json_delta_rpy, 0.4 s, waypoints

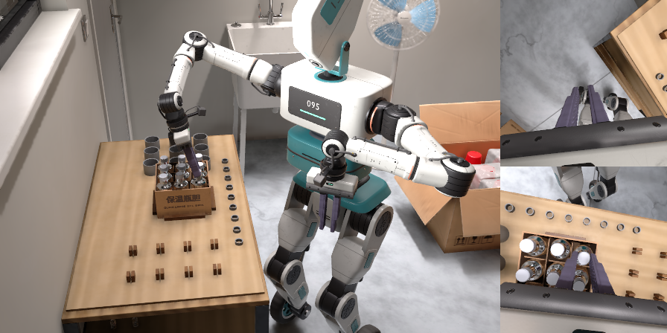R 384 -294 169, -17 21 -96, 63 78 6, 25. L 363 238 206, 0 0 -100, 36 -93 0, 20. Base. Camera 1409 944 1145, -62 -59 -51, -69 72 0

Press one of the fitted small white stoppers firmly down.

{"right": {"position": {"x": -1.6, "y": 5.1, "z": 0.6}, "rotation": {"roll": -2.7, "pitch": -0.5, "yaw": 0.0}, "grip": 0.01}, "left": {"position": {"x": 0.0, "y": 0.1, "z": -0.1}}}
